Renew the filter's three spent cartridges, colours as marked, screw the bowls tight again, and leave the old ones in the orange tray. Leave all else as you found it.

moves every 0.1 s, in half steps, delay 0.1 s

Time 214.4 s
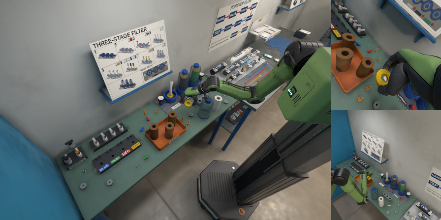C550 R550698434499600500410500544044t515517624i524577625m506577625r490542556e643671427

B498500492
B494500479
R502500502500500500500 B489500461
B485501444
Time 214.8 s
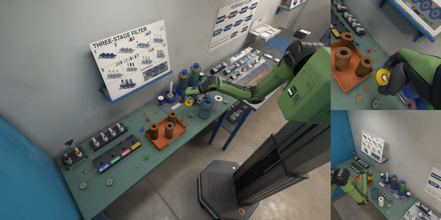C550 R553698437500600500411500546044t515517624i524577625m506577625r490542556e648671427

R508498501 B482501430
B479502421
R502500500 B478502416
R500500500500502500500 B478502415
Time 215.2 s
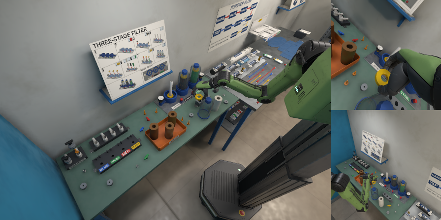C550 R577698454500600500421500561044t515517624i524577625m506577625r490542556e670671428

B479502419
R498498500500500500500 B480502426
B483502436
R498500498 B486502451
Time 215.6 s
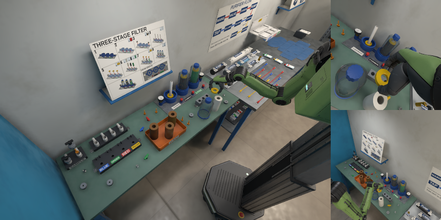C550 R606698468500600500435500576044t515517624i524577625m506577625r490542556e691671424

B491501468
R496500498 B496501486
R494500500
hold
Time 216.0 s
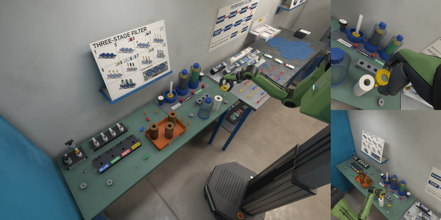C550 R618698472499600500442500581044t515517624i524577625m506577625r490542556e697671421

hold
hold
hold
hold
